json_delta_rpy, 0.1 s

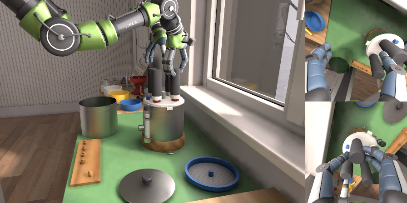R 700 -36 308, -1 0 -100, -86 -51 1, 28, tips 0 -22 144, 12 23 146, -12 23 146. L 662 129 320, -5 13 -99, 35 -92 -14, 118, tips 0 68 146, 12 -67 146, -12 -68 147. Base. Camera 450 -850 452, 18 94 -29, 98 -19 -1

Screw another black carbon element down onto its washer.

{"right": {"grip": 0.11}, "left": {"position": {"x": -0.3, "y": -0.3, "z": 0.2}, "grip": 0.95}}
